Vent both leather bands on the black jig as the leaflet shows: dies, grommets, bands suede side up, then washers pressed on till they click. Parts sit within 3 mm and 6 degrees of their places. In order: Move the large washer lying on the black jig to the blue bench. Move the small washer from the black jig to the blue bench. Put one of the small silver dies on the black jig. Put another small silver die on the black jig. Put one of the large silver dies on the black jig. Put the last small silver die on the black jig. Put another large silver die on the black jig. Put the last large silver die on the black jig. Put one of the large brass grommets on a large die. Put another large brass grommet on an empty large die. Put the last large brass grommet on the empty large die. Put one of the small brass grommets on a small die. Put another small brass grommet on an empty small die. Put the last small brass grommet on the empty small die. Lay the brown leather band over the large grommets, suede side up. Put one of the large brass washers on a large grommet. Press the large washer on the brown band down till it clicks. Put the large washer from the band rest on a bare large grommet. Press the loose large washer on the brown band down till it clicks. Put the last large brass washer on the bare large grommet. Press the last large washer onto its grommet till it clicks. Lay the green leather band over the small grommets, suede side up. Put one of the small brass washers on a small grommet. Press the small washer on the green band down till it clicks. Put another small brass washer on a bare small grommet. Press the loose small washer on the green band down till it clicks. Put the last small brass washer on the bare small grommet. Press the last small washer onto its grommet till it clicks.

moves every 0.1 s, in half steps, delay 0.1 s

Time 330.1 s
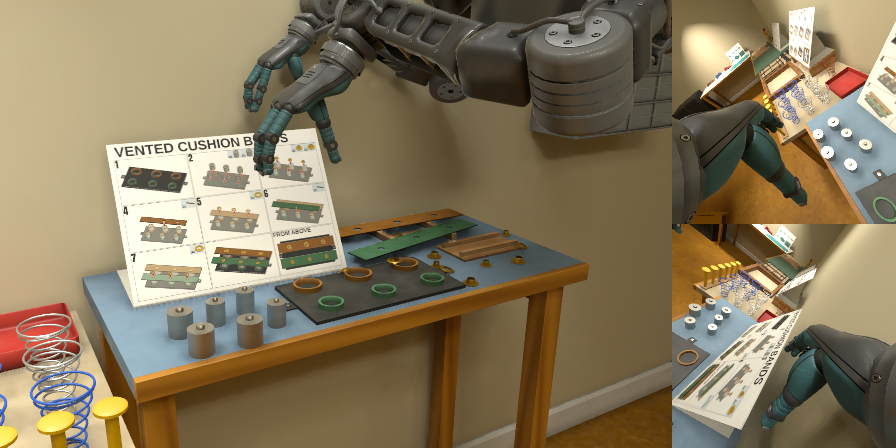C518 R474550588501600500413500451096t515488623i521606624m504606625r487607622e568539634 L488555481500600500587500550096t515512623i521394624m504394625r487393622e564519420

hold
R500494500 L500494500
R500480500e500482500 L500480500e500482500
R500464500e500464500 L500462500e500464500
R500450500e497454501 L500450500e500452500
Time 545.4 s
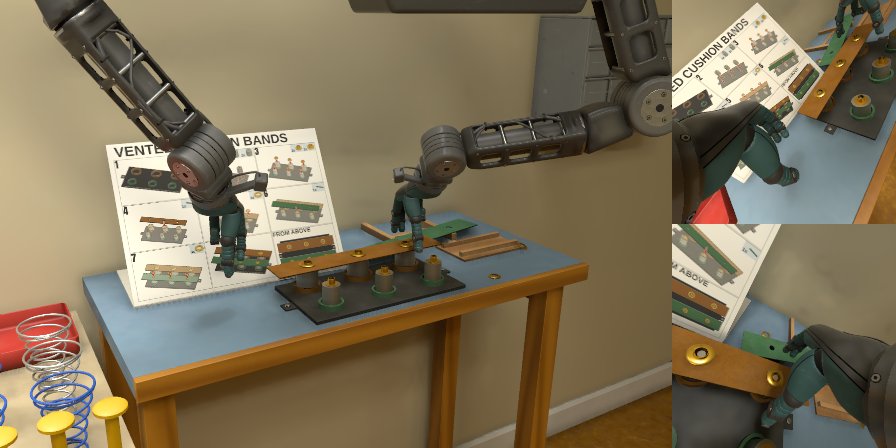C518 R538611560499600503474497596089t515494624i523598626m506599625r490540566e635542532 L459602501500600500499500400051t515486625i524420625m507420625r490460566e410478463

R524480579498474499500t500505501i501500500m500499500
R528490598498470499500t500510500i500497500m500496500r500500498
R527496605500468500500t500502500i500498500m500499500r499500500e542464587
R528508603498468499500t500506500i500495500m500496500r500500499
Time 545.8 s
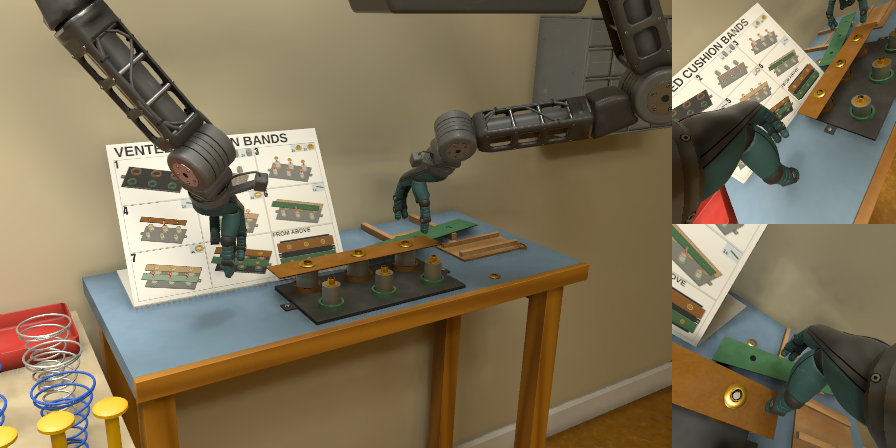C518 R543607576499600503456497590071t515506625i524592626m506592625r490540565e642538544 L459602502500600500499500400051t515486625i524420625m507420625r490460566e410478463

R529520601498470499500t500497500i500499500m500499500r500500501
R523528581498474499500
R514534548500480500500i500501500
R506528520500488500500
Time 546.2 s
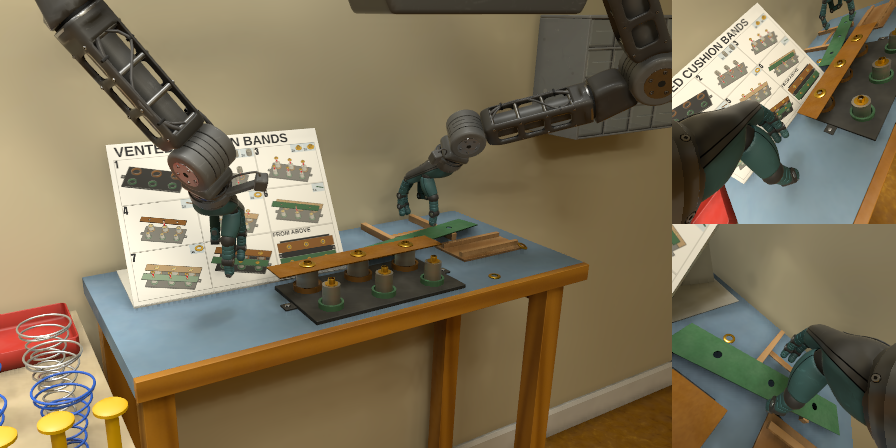C518 R547611595499600502438498579071t515504625i524590626m506590625r490540566e647531559 L459602502500600500499500400051t515486625i524420625m507420625r490460566e410478463

R502518505500494500500
hold
hold
hold
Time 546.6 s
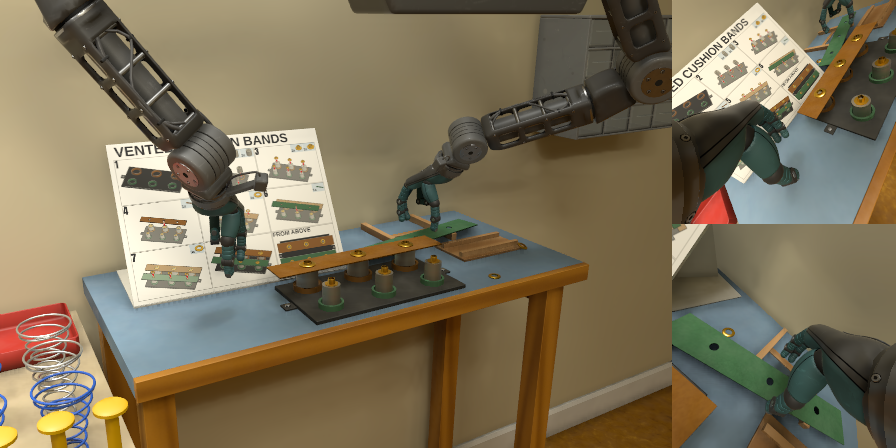C518 R548614596499600502435498576071t515504625i524590626m506590625r490540566e647530561 L459602501500600500499500400051t515486625i524420625m507420625r490460566e410478463

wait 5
R498516499
R496530498
R496534498
R497530501
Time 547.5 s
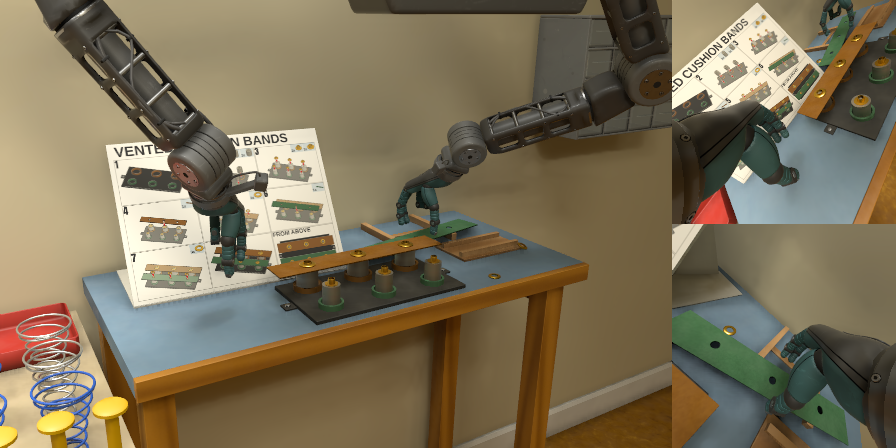C518 R547617596499600502435498576071t515504625i524590626m506590625r490540566e646531560 L459602501500600500499500400051t515486625i524420625m507420625r490460566e410478463

R499526502
R498522499
R500518500
R500516500
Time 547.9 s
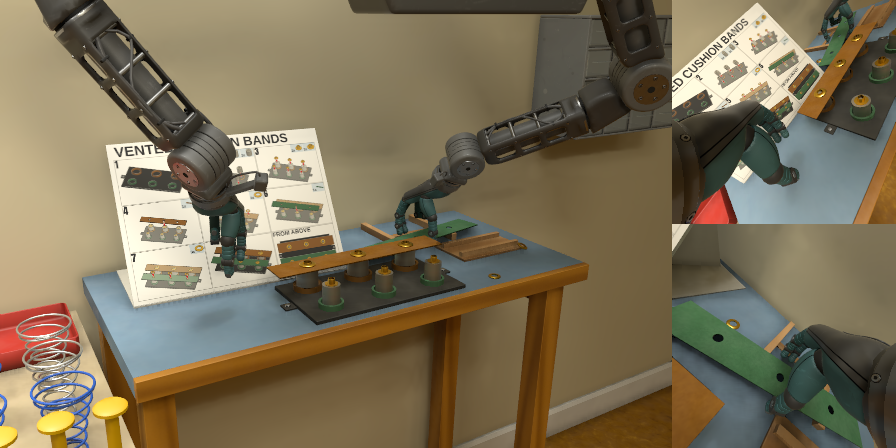C518 R547623596499600502435498576071t515504625i524590626m506590625r490540566e643533559 L459602501500600500499500400051t515486625i524420625m507420625r490460566e410478463

R500510500
hold
hold
Rt500504500i500495500m500494500
Rt500510500i500489500m500488500
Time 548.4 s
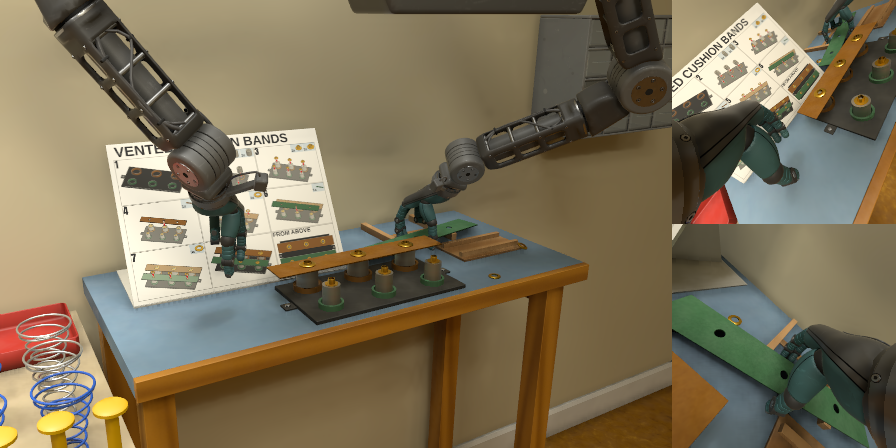C518 R547625596499600502435498576071t515504625i524590626m506590625r490540566e642534558 L459602501500600500499500400051t515486625i524420625m507420625r490460566e410478463

Rt500510500i500489500m500488500
Rt500509500i500496500m500495500
Rt500502500i500497500m500498500
hold
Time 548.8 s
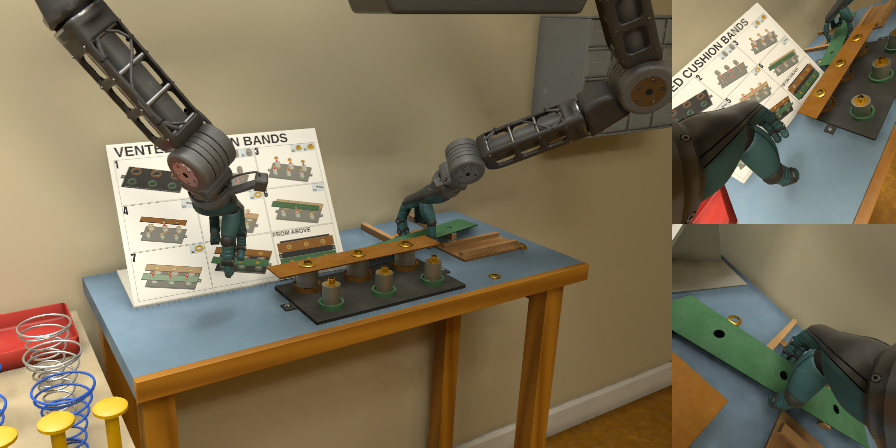C518 R547625596499600502435498576051t515513625i524580626m506579625r490540566e642534558 L459602501500600500499500400051t515486625i524420625m507420625r490460566e410478463

Rm500497499r500500498
R500496500t500503499i500497499m500497499r500500497
R500492500r500500497
R500490500t500505499m500498500r500500497e505494509
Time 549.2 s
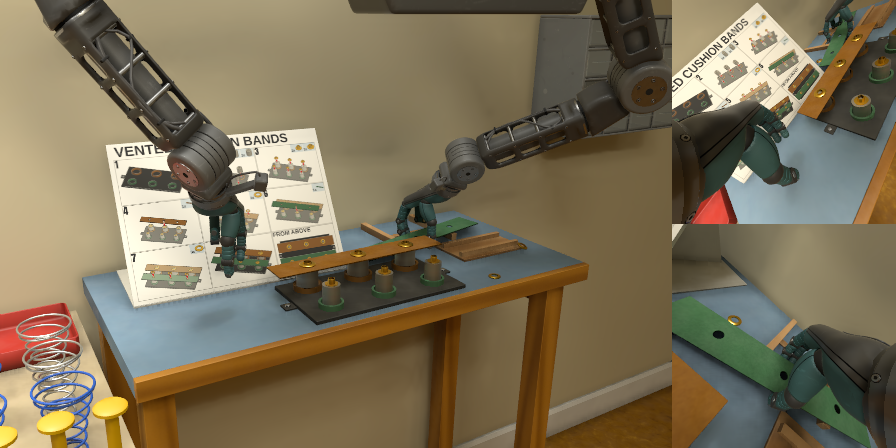C518 R547625596499600502435498576050t515512624i524578625m506577625r490540563e642534558 L459602501500600500499500400051t515486625i524420625m507420625r490460566e410478463

R500488500i500497500r500501498
R500476500m500498500
R500464500t501502500
R499458502t501501500m500499500
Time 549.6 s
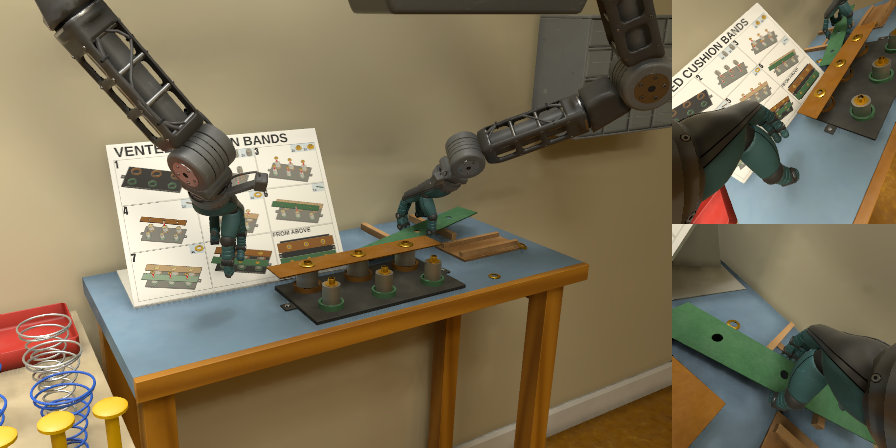C518 R547621596499600502435498576048t515513624i524578625m506576625r490541561e644533559 L459602501500600500499500400051t515486625i524420625m507420625r490460566e410478463

R499462502i499498500r500500501
R500476500t500501500
R500490500r500499502
Ri500498500
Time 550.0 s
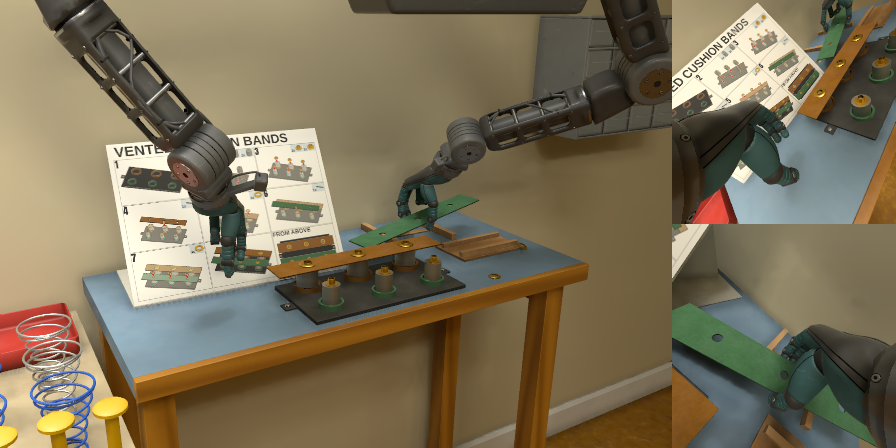C518 R547614596499600502435498576049t515512624i523578625m506575625r490541562e646531561 L459602501500600500499500400051t515486625i524420625m507420625r490460566e410478463

Rt500501500r500500502
R500498500
Rr500500501
Ri500499500m500501500
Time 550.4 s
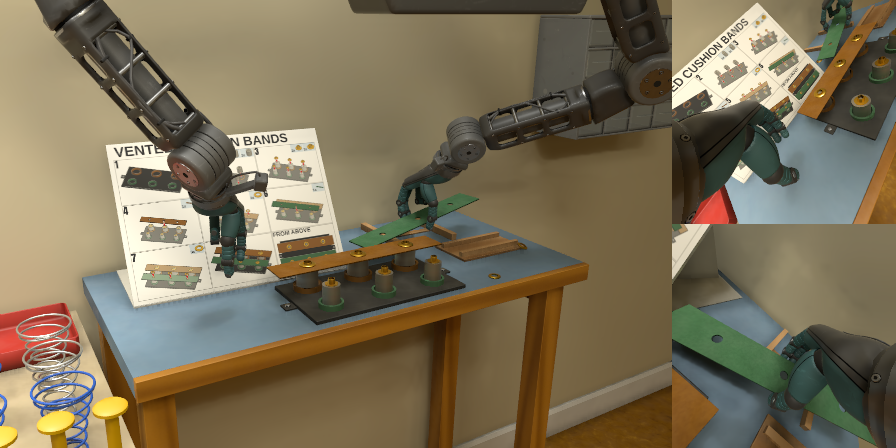C518 R547614596499600502435498576050t515512624i524578625m506575625r490541564e646530561 L459602501500600500499500400051t515486625i524420625m507420625r490460566e410478463

hold
hold
R500480500500502500500
R501454498
R498426495500504500500r500500501
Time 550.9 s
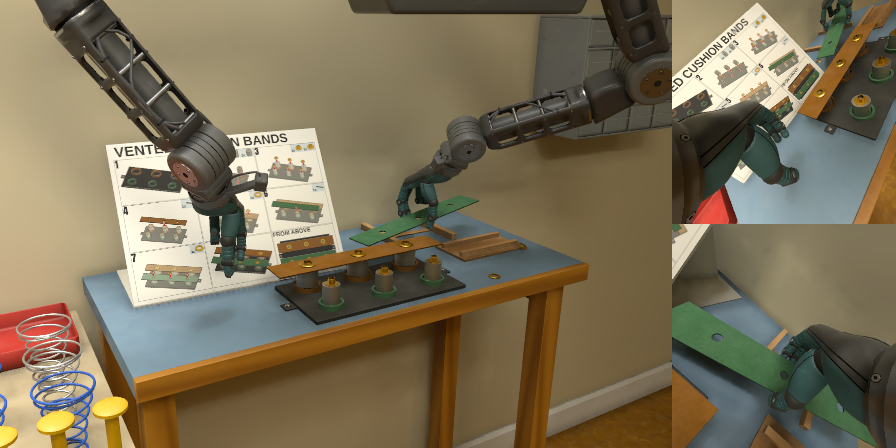C518 R547611596499600502436498577050t515512624i524578625m506576625r490540564e648529561 L459602501500600500499500400051t515486625i524420625m507420625r490460566e410478463

R495410487500506500500e519480511
R483412464500506500500e509490504
R474426442500506500500
R464452420500506500500
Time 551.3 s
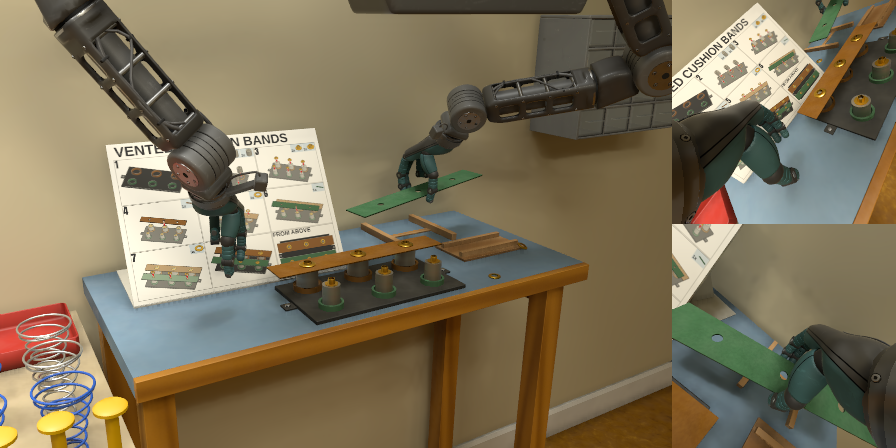C518 R546596593499600502438497579050t515512624i524578625m506576625r490540565e650527562 L459602502500600500499500400051t515486625i524420625m507420625r490460566e410478463

R458474409500506500500
R456492403500506500500
R456498403500506500500
R457500401500506500500e454538451
